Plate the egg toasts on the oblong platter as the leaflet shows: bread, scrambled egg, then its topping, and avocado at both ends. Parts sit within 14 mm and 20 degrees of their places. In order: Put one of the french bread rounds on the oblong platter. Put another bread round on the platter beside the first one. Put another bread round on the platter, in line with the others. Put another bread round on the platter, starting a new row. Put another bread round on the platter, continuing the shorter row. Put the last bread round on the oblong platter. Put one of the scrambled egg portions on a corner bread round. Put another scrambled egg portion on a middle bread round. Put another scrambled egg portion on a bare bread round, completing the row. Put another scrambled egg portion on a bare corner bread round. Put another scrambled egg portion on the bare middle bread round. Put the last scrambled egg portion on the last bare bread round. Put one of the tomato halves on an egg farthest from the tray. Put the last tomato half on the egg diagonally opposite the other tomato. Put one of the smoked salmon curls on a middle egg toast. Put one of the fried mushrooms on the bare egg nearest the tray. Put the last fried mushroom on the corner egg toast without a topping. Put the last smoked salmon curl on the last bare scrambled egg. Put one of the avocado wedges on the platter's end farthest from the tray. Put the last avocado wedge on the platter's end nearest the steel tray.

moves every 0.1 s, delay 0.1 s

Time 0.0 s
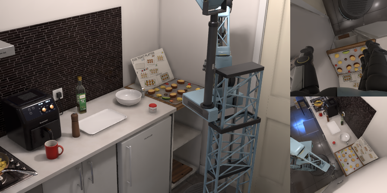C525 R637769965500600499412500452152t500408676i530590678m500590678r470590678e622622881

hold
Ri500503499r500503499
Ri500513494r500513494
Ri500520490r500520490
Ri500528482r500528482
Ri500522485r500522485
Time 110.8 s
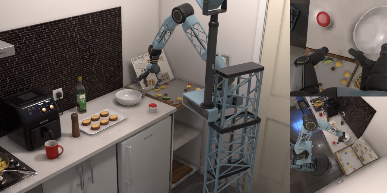C525 R514800950492599486413500549064t500455676i530624657m500542678r470624657e562646893

R540502541503500498500e510504519
R540502541503500498500e510505519
R540503542e510507520
R540504542502500499500
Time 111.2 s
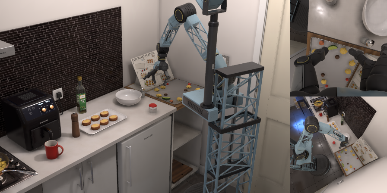C525 R531801967494599490413500549064t500455676i530624657m500542678r470624657e567648902

R541507541503500498500
R541507540503500498500
R541508539503500498500
R541510539503500499500
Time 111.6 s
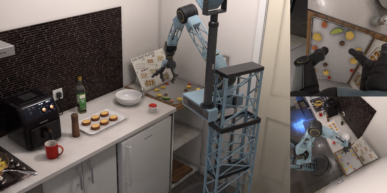C525 R548803984496600492413500548064t500455676i530624657m500542678r470624657e572652911

R541511539503500499500
R541512538503500498500e510515525
R541514538503500498500e509517525
R540516537503500499500e512519526
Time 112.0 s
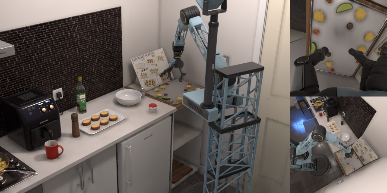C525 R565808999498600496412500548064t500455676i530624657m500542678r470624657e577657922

R541518537
R540518536502500499500
R536520534502500499500
R531521530502500499500
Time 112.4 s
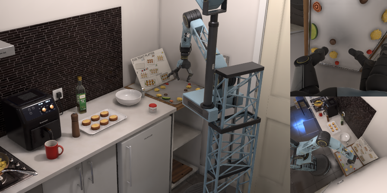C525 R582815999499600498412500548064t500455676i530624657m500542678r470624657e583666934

R526520524
R520519519
R513517512
R507515506
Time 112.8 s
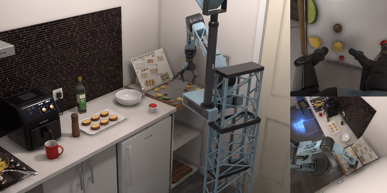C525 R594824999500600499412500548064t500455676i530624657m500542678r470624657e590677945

R503509502
hold
R499500500501500500500
hold
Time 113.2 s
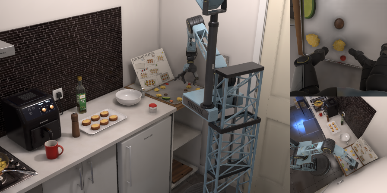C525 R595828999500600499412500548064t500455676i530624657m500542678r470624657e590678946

hold
Rt500501500m500499500
R499500498
R498502497t500503500i500496503m500495500r500497503
R498503497i500501500m500498500r500501500
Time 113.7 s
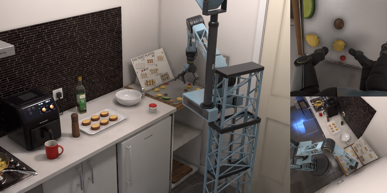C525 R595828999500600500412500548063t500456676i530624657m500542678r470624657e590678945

R498504498i500501500m500497500r500500501
R499504498t500504499i500497503m500496499r500496503e495503500
R500505499t500501500i500501500m500499500r500500499
R500505499t500501500r500502498
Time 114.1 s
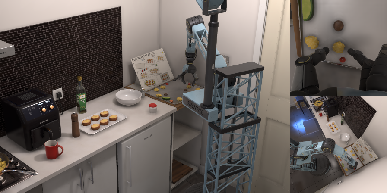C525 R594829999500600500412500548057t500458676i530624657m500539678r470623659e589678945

R501505500
R501505500
R500505500
R500505500
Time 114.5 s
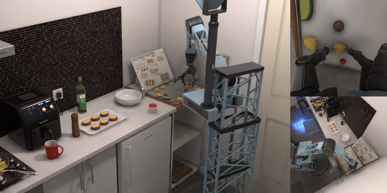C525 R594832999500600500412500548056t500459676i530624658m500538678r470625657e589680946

R500504500
R500503500
R500502500
R500503500
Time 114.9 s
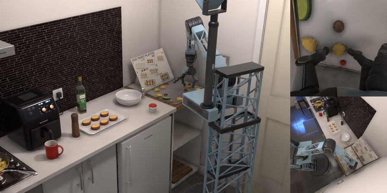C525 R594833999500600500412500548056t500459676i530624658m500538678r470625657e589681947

R500503500
R500503500
R500502500
R500502500
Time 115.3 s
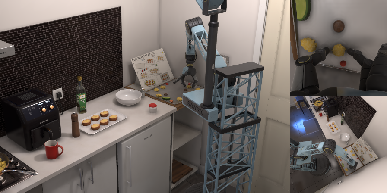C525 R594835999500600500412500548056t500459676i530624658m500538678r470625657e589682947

hold
R500500500m500501500
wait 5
R500499500m500499500
Rt500504500m500496500
Rt500505500m500495500
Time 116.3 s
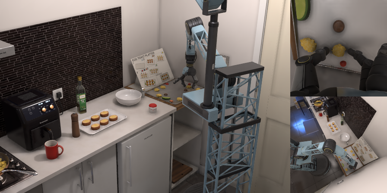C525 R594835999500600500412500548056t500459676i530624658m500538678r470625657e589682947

Rm500495500
Rt500505500m500495500
Rt500505500m500495500
Rt500505500m500495500
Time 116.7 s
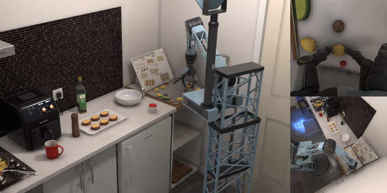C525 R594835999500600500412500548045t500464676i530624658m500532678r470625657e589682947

Rt500505500m500495500
Rt500505500m500495500
Rt500500501m500499500
Rt500502499i500499500m500496499r500498502
Ri500497503r500494506
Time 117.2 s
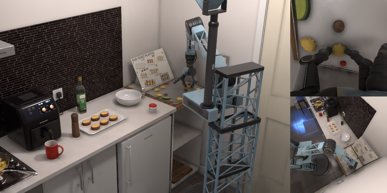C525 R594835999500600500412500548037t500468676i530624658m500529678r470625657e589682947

Rt500504499i500495504m500494499r500493506
Ri500497502m500495499r500493506
Ri500497502r500495504
R500498500i500495504r500495503
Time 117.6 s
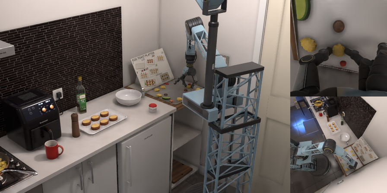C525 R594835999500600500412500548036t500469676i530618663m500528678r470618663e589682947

R499492499i500494505r500497502
R497483497r500497502
R493474492i500498501r500497502
R487468486i500502498
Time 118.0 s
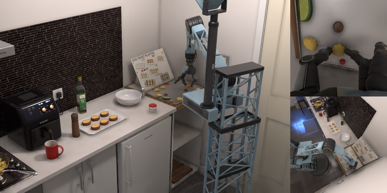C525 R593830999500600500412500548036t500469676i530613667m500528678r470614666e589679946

R478468478
R469469470i500499501
R464474465
R462478462e478475467
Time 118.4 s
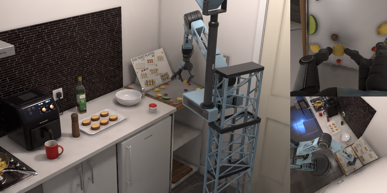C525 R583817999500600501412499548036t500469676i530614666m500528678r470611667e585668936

R461482461i500499500e478479468
R460484461i500502499e480481468
R460486460i500501499e482482469
R460487460i500499501e483484469
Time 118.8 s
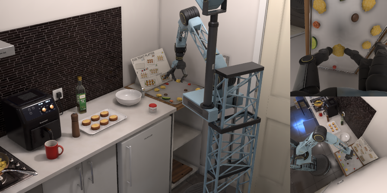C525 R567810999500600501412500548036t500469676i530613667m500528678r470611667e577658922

R460489460i500500499e483486469
R459490460i500499500e484487469
R459490460e484488470
R459491459i500499501e485490470
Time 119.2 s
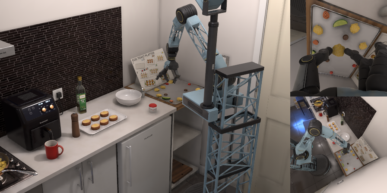C525 R550805984500600501412500548036t500469676i530612667m500528678r470611667e570651909

R459493459e485491471
R459494459e486493471
R459494460e486494472
R460495460e486496472
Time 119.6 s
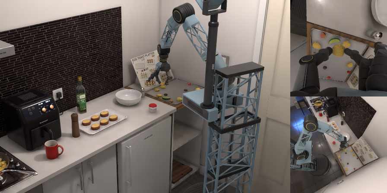C525 R533802967500600501412500548036t500469676i530611668m500528678r470611667e563647896

R459495460e486496473
R459497459499500501500e486498473
R459498459e486499474
R459498458
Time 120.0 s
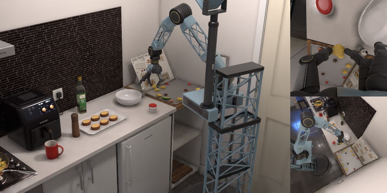C525 R516800950500600500413500548036t500469676i530611668m500528678r470611667e557646884

R458498458
R459500459
R459501459
R459501459
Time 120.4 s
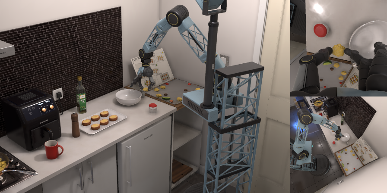C525 R499800933500600500413500548036t500469676i530611668m500528678r470611667e551646874

R459501459
R460502459e483509474
R460503459
R459503459
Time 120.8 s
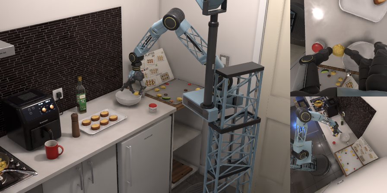C525 R482801916500600500413500548036t500469676i530611668m500528678r470611667e545649863

R459504460
R460505460
R459506459
R459506459e482518476
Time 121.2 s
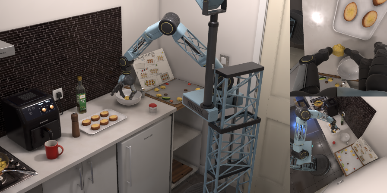C525 R465803899501600500413500548036t500469676i530611668m500528678r470611667e537654854

R460507459e482519475
R460508459
R460509459
R460510460
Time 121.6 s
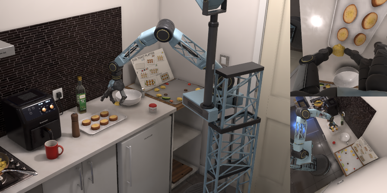C525 R446806880501600500413501549036t500469676i530611668m500528678r470611667e528665842

R460511460
R461513460
R461514460e481531480
R462516461e482533481
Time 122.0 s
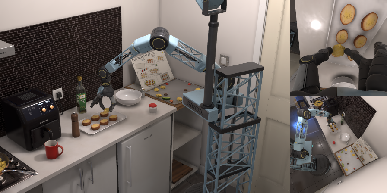C525 R431811865501600500413501549036t500469676i530611668m500528678r470611667e522673837

R465518464e483534484
R470519469
R476519476
R482519482
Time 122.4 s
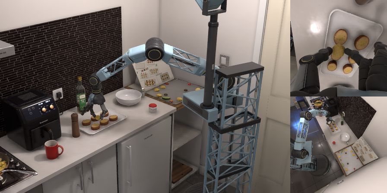C525 R417818851501600500413501549036t500469676i530611668m500528678r470611667e514688829

R489518490
R495515495
R499508499
hold
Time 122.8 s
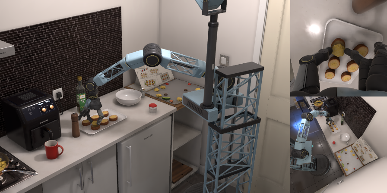C525 R413826847501600500413501549036t500469676i530611668m500528678r470611667e510697828

R500499500
hold
hold
R500501500
R500503500
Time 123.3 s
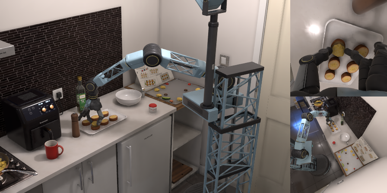C525 R413826847500600500413500549036t500469676i530611668m500528678r470611667e510697828

R500504500
R500504500
R501503500
R501503500
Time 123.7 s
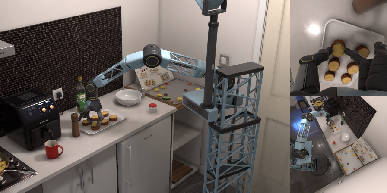C525 R412828847500600500413500549036t500469676i530611668m500528678r470611667e510698828

R500503500
R500503500
R501499500
hold
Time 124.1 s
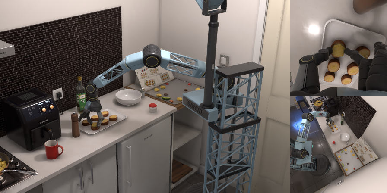C525 R412829847500600500413500549036t500469676i530611668m500528678r470611667e510699828

hold
R500500501
hold
hold
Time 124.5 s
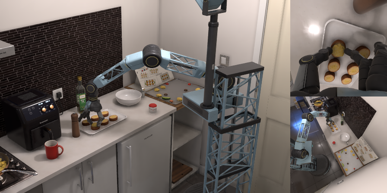C525 R412828847500600500413500549036t500469676i530611668m500528678r470611667e510699828

Rt500503499m500496499
Rt500501500m500499500
Rt500499500m500501500
hold
Rt500499500m500501500
Rt500498500m500501500
Rt500496500m500503500
Rt500494500i500504497m500506500r500504497
Rt500496500i500509493m500505500r500509494
Rt500498500i500511492r500511492
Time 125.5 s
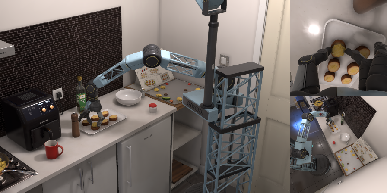C525 R412828847500600500413500549044t500465676i530611668m500532678r470612667e510699828

R500498500i500509493m500501500r500509493
R501492501t500497500i500506495m500503500
R502484502t500496500m500504500r500503497
R505473507i500503497
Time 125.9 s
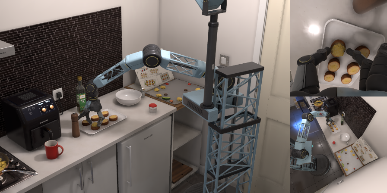C525 R412827847500600500413500549049t500463676i530622659m500535678r470622660e510698828

R508466513i500504496r500503497
R513462524r500504496
R518462533
R522465540500501500500
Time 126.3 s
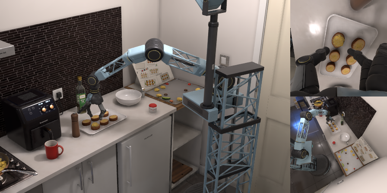C525 R416814852500600500413500549056t500459676i530622660m500538678r470622660e514688831

R525469543i500505496
R526472545500502499500r500503497e515473517
R526474546i500503497e515476517
R527477547500502499500e514478519
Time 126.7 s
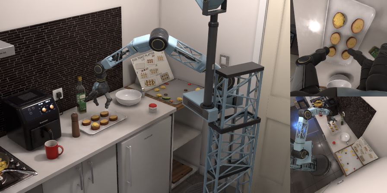C525 R425801870499600500413499550056t500459676i530624657m500539678r470622660e521674838

R528479548
R529481549500502499500
R530484548r500503497
R532487547500502499500
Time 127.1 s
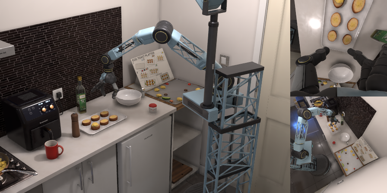C525 R437792889499600500415500552056t500459676i530625656m500539678r470621660e528664847

R533489547
R534491547500502500500r500503497e514488518
R535494547500502500500
R537496546500502499500r500503497
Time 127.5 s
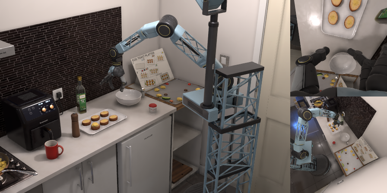C525 R450787909499600500416500554056t500459676i530625656m500539678r470620661e534658856

R538497546501502499500r500503497
R539500546r500503497
R539501544500502500500r500507494
R540504543
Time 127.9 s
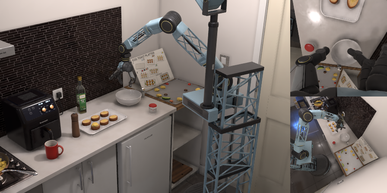C525 R466786928500600500417500556056t500459676i530625656m500539678r470617663e540654865

R541506542500502500500r500507494e509496520
R542508540
R542510539501502499500
R543513539501502499500
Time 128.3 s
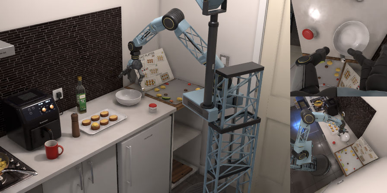C525 R483789945499600500418500558056t500459676i530625656m500539678r470624657e545652875

R543514538500502500500
R544516536500502500500
R544518535e507506525
R543521534500502500500
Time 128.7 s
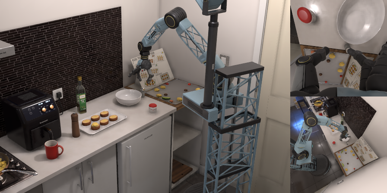C525 R501795961500600500420500560056t500459676i530625656m500539678r470625657e550652886

R542524533
R541528532501502500500
R538531531
R530536525
